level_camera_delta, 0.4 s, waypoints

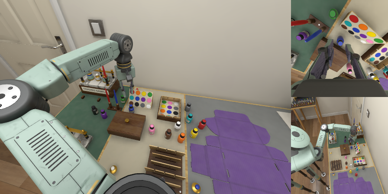R -96 400 477, 0 100 -1, 93 0 38, 30. Base. Camera 548, 0 68 73, 100 0 0

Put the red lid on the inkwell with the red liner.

R530525645502509499500 B500500500
